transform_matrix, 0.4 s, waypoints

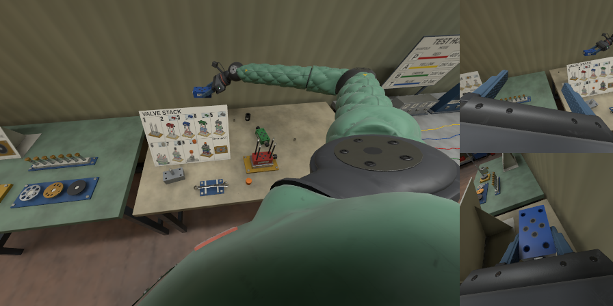R 845 -380 236, 49 68 -55, 81 -59 -1, 54. L 636 371 528, 80 -52 -30, -60 -72 -34, 110. Base. Head -35 54. Camera 122 -43 738, 48 -34 -81, -57 -82 0
right matrix: 0.329 0.806 0.492 0.845 0.439 -0.592 0.676 -0.380 0.836 -0.006 -0.548 0.236; gripper: 0.054
left matrix: 0.037 -0.599 0.800 0.636 -0.450 -0.724 -0.522 0.371 0.892 -0.341 -0.296 0.528; gripper: 0.110
base: 0.000 0.000 0.000
head: -0.612 0.940

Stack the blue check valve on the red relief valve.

right matrix: 0.311 0.824 0.474 0.757 0.441 -0.567 0.696 -0.455 0.842 -0.008 -0.539 0.325; gripper: 0.044
left matrix: 0.037 -0.599 0.800 0.636 -0.450 -0.725 -0.522 0.371 0.892 -0.341 -0.296 0.528
